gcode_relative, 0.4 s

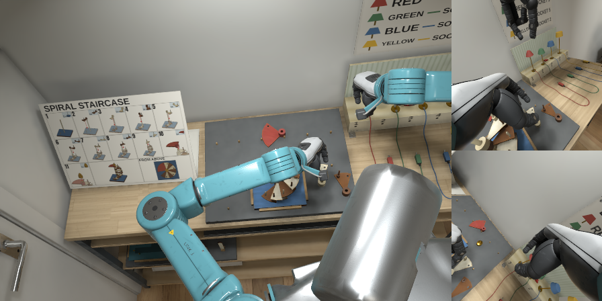R 500 -162 1081, 0 0 -100, 100 0 0, 16, tips 15 25 124, 16 69 125, 6 44 74. L 427 -44 966, -19 -35 -92, -88 48 0, 17, tips 15 -24 124, 15 -69 125, 6 -43 74. Base. Camera -28 191 1953, 51 0 -86, -24 -96 -14

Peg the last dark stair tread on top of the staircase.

T1 G91 G1 X0.0 Y0.0 Z0.0 A0.0 B0.0 C0.0 S15.8
T2 G91 G1 X-28.8 Y-51.8 Z-36.6 A0.1 B0.2 C22.4 S16.7
